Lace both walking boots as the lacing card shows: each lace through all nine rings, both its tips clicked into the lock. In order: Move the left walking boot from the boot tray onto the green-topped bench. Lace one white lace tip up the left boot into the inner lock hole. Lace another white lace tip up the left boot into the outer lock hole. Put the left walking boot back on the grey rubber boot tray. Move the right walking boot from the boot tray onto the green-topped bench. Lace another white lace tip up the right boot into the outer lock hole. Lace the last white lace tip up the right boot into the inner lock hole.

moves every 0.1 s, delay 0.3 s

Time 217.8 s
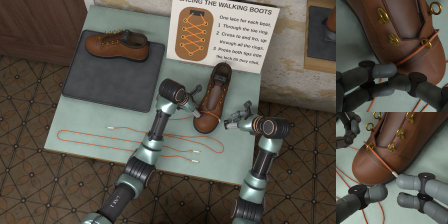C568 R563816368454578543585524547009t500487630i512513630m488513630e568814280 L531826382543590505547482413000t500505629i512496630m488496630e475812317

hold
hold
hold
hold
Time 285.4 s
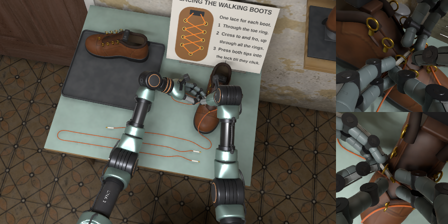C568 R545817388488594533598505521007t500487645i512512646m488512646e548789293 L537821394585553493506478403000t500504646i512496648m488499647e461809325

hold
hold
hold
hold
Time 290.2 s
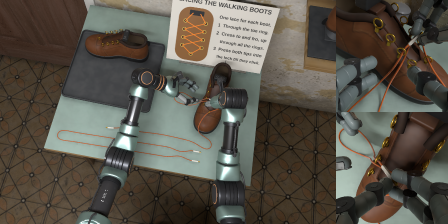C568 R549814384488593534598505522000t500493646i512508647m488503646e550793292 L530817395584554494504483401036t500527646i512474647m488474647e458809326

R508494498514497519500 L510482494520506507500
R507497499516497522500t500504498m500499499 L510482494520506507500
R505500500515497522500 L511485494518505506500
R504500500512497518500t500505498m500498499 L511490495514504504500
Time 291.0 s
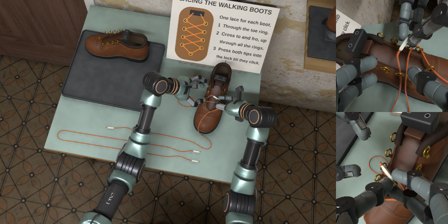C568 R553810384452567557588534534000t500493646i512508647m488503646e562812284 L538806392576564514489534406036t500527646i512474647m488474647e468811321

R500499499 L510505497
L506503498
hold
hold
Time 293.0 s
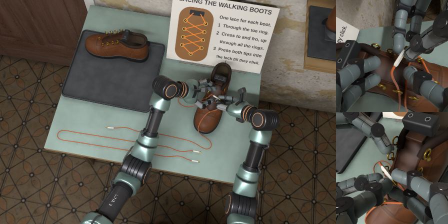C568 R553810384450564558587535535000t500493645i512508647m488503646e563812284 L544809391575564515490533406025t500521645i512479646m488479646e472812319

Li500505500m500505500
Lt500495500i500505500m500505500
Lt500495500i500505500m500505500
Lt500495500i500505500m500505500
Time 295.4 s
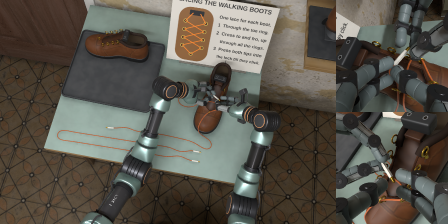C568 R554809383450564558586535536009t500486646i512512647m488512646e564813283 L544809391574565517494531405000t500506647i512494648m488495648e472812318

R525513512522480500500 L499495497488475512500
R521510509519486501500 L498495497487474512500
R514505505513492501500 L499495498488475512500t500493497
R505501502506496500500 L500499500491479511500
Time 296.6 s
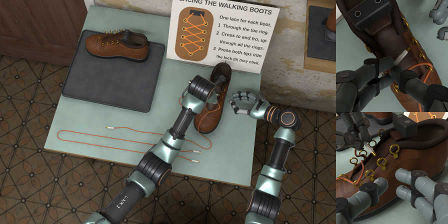C568 R569817388429544555565511575009t500486646i512512647m488512646e579804283 L545812392525591532556512418000t500506647i512494648m488495648e489794315

hold
L499499499
hold
R498499499 L498499500
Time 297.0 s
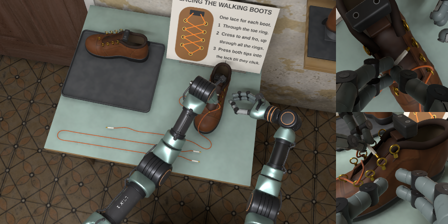C568 R569817388429544555565511575009t500486646i512512647m488512646e579804283 L545812392525591532556513419000t500506647i512494648m488495648e489794315

hold
hold
R499498498
hold
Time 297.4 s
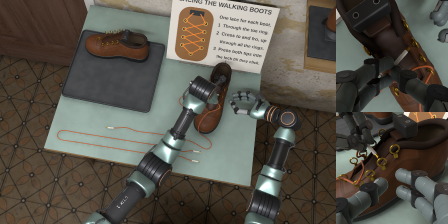C568 R568817388429544555565511575009t500486646i512512647m488512646e579804283 L545812392525591532556513418000t500506647i512494648m488495648e489794315

R498499499500500499500
R495499500500500498500 L499499498499499499500
R492499501 L500500497498499498500
R492499501500499498500 L501500497497498497500
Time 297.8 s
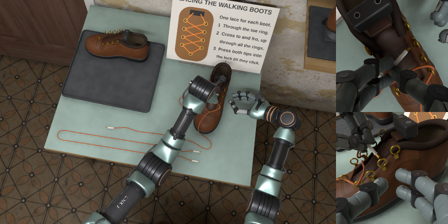C568 R568817388429544555565511575009t500486646i512512647m488512646e579804283 L545812392525591532556513418000t500506647i512494648m488495648e489794315

R494499500 L503501498
L506501498499499498500
R498499499 L509502498
R497499499 L510502498
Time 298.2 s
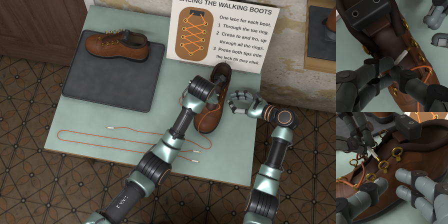C568 R566817389430546555565510575009t500486646i512512647m488512646e578804283 L545812392527592530558510419000t500506647i512494648m488495648e488794315

R495500501 L509502499500500500500
R492501502 L509502499
R492501502 L507501499
R493501502 L504501498
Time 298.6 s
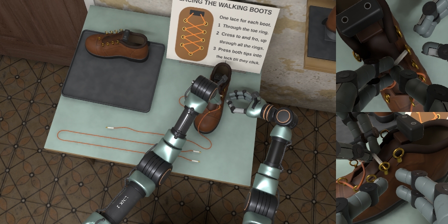C568 R565817389430546554565509576009t500486646i512512647m488512646e577803284 L549814391528591529559508419000t500506647i512494648m488495648e489791315

R495501501
L501499499
Li500507497m500506497
Lt500492496
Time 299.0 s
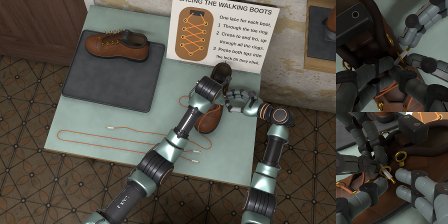C568 R563818390430546554565509576009t500486646i512512647m488512646e576803285 L552814391528592529559508420000t500506647i512494648m488495648e490789315

L499499498t500491496i500508497
R499498498 Li500509497m500507497
Lt500490496i500509496
Lt500492497i500508497m500506498
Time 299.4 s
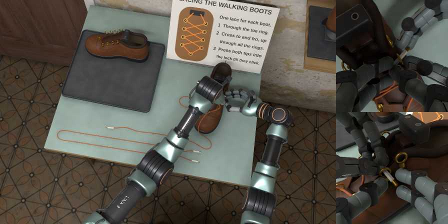C568 R562818391430546554565509576009t500486646i512512647m488512646e575803285 L552815391528592529559508420000t500506646i512494648m488495647e490789315

Lt500494497i500506497m500504498
R499499498501501499500
R498499498501502497500
R498500499500502497500
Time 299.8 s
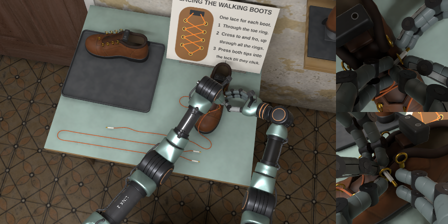C568 R562818391430546554565509576009t500486646i512512647m488512646e576803285 L552815391528591529559508420000t500505646i512494648m488495647e490789315

R498499499500501498500 Lt500494498
R499499499500501498500
hold
hold
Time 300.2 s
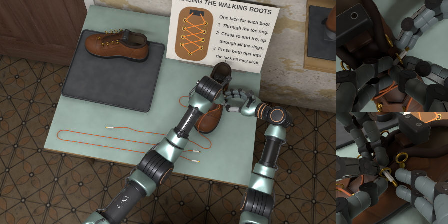C568 R562818391432548556567507574009t500486646i512512647m488512646e574805284 L552815391528591529559508420000t500505646i512493648m488495647e490789315

Rt500504500i500495500m500496500
Rt500505500i500494500m500495500 Lm500505498
Rt500505500i500494500
Rt500505500i500495499m500495500
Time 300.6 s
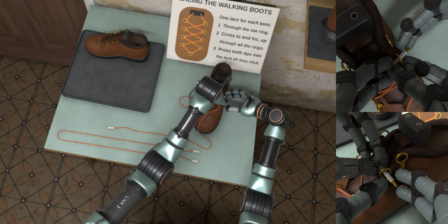C568 R562819391434549556567506574009t500487646i512512647m488512646e574806284 L552815391528591529559508420000t500505646i512493648m488495647e490789315

Rt500502499i500498499m500499500
Rt500505498i500496498m500498499
Rt500507496i500493497m500496498
hold
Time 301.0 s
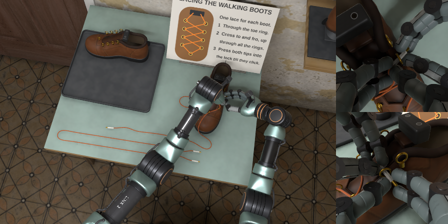C568 R562818391433549556567506574000t500491646i512507647m488507647e574806284 L552815391528591529559508420000t500505646i512493648m488495647e490789315

Rt500508496i500493497m500496498
Rm500498499
hold
hold
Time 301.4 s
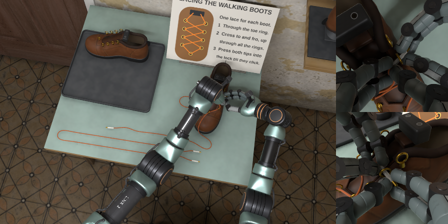C568 R562818391433549556567506574000t500492645i512506647m488504645e574806284 L552815391528591529559508420000t500505646i512493648m488495647e490789315

Lt500495498i500506498m500504499
Lt500500498i500502498m500501499
Lt500504499i500498499m500497499
Lt500506499i500497499m500495499
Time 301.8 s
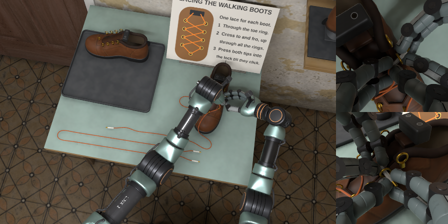C568 R562818391433549556567506574000t500492645i512506647m488503645e574806284 L552815391528591529559508420000t500505646i512493648m488495647e490789315

Li500496499
Lt500504500m500496500
Lt500501500m500498500
Li500500501m500500501
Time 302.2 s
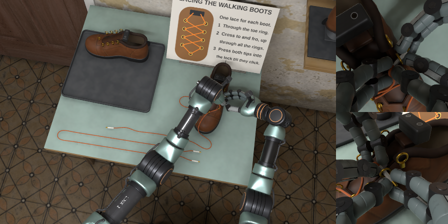C568 R562818391433549556567506574000t500492645i512506647m488503645e574805284 L552815391528591529559508419000t500508645i512492647m488493646e490789315

R501499498 Li500501500m500501500
R503500498 Li500501500m500501500
R507501498
R510501499
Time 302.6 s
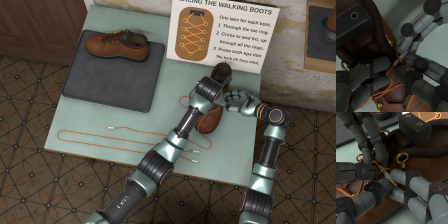C568 R562818391433549556567506574000t500492645i512506647m488503645e574806284 L552815391528591529559508419005t500512645i512489647m488489647e490789315

R511501499
R510500499
R508500499
R505499499
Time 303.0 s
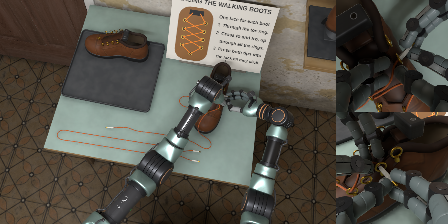C568 R565819391434549556567506574000t500493645i512506647m488503645e576804284 L553815391528591529559508419005t500511645i512490647m488490647e490789315

hold
hold
hold
hold
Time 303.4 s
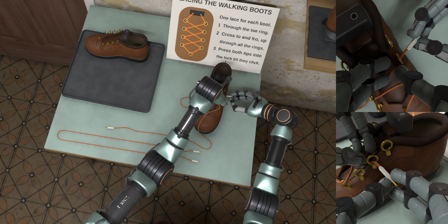C568 R569820391433549556567506574000t500493645i512506647m488503645e578802284 L553815391528591529559508419005t500511645i512490647m488490647e490789315

R500497499 L498496498
R502496499 L496493497
R506493498 L493488495
R507491497499501500500 L491485495500501500500t500504500i500495500m500496500
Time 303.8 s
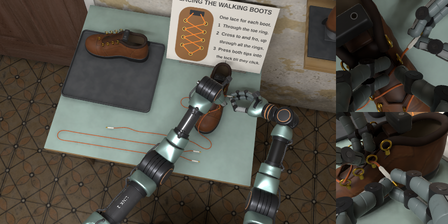C568 R569820391434549556567506574000t500493645i512506647m488503645e578802284 L552815391528591529559508419005t500511645i512490647m488490647e490789315

R505488496495505500500 L492484496502506499500t500513500i500487500m500487500
R501486494490509501500 L494485497505511498500t500515500i500485500m500485500
R496484492485514501500 L497488499508517497500m500488500
R492483491480517501500 L500489502510523496500
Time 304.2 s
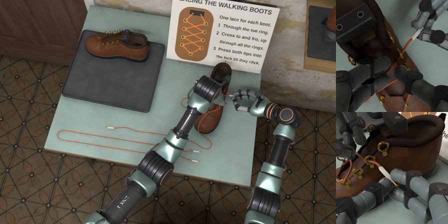C568 R571818391434549556567507574000t500493645i512506647m488503645e579800284 L550811390528591529558508419006t500512645i512489646m488489647e490790315

R490484491478519501500 L501490503511527495500
R491485492478519501500 L501490504511527494500
R492488493480517501500 L502492504512527494500
R494490494484513501500 L503493504511524495500
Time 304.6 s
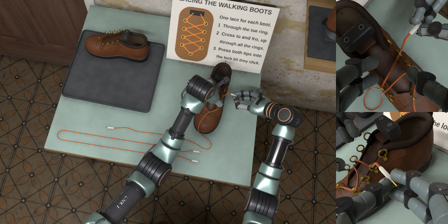C568 R570811388444561556581524554000t500493645i512506647m488503645e575803285 L550805390541586530534516407035t500527645i512475647m488475647e487795316

R496493496490508500500 L506496503508519496500
R498496497495504500500 L508500502506513497500
L511505499503507498500
L512508498
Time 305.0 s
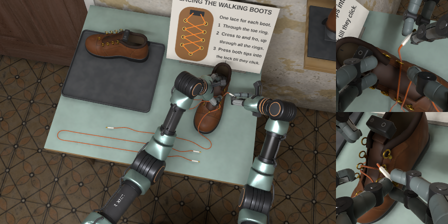C568 R567807385454574550589537527000t500493645i512506647m488503645e572798288 L552802392558578524502529404036t500527645i512474647m488474647e482796319

L511508497
L509506498
L505503498
L502501499
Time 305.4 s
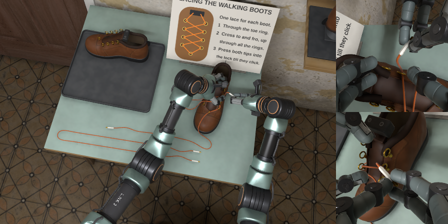C568 R567807385456575549590538524000t500493645i512506647m488503645e571798288 L557804392562575522494532406036t500527645i512474647m488474647e483796319

hold
hold
hold
hold
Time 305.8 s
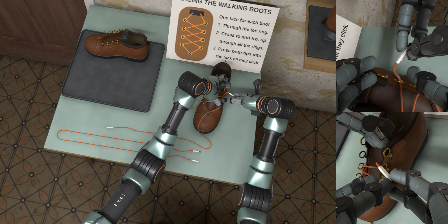C568 R567807385455575549590538524000t500493645i512506647m488503645e571798288 L559806392562575522494532406036t500527645i512474647m488474647e484796318

L499499498t500492500i500508500m500509500
Lt500499500i500501500m500502500
L499498498499500499500t500495499i500504499m500504499
L499498498t500495500i500505500m500506500
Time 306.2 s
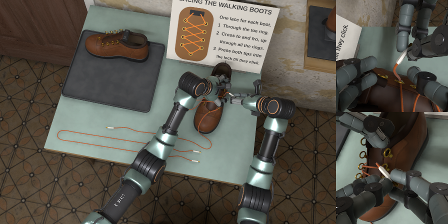C568 R567807385455575549590538524000t500493645i512506647m488503645e571798288 L559806392562575522494532406036t500527645i512474647m488474647e484796318

L498498498499500499500t500496500i500504500m500505500
Lt500496500i500504500m500504500
L499499499t500496500i500505500m500505500
Lt500496500m500505500
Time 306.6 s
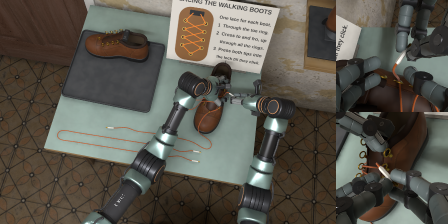C568 R567807385455575549590538524000t500493645i512506647m488503645e571798288 L559806392562575521494532405025t500521645i512479646m488480646e484796318

Lt500496500i500504500m500505500
Rt500506498i500492497 Lt500496500i500505500m500505500
Lt500496500m500505500
Lt500496500i500505500m500505500
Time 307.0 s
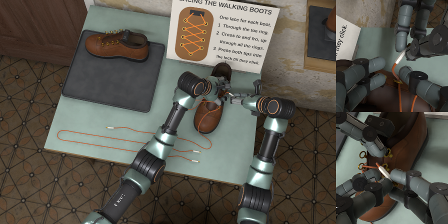C568 R567807385455575549590538524000t500493645i512506647m488503645e571798288 L559806392563575521494531405013t500516645i512485646m488486647e484796318

Lt500496500i500505500m500505500
Lt500496500i500505500m500505500
Lt500496500i500505500m500505500
Rt500505498i500494498 Lt500496500i500505500m500506500
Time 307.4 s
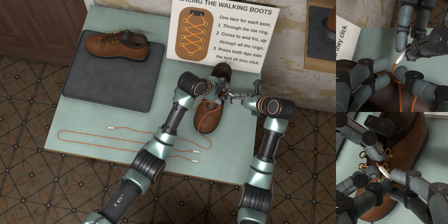C568 R567807385455575549590538524000t500493645i512506647m488503645e571798288 L559806392563575521494531405004t500512645i512489646m488491647e484796318

Rt500502499i500498499m500499500 Lt500495500i500505500
Rt500499500i500501500m500501500 Lt500495500i500506500
Rt500498500i500502500m500502500 Lt500494499i500506499
Rt500497500i500503500m500504500 Lt500496498i500505498m500503499
